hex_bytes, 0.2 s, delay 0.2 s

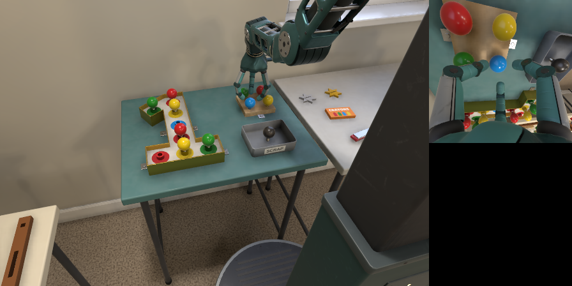R 128 556 849, -2 98 -17, -12 -18 -98, 50, tips 0 -33 152, 29 17 152, -29 17 152. Base. Camera 637, 0 68 73, 100 1 0

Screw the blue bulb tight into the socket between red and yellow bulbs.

8017ED871800800800A8E800800800800800800800800800800800800
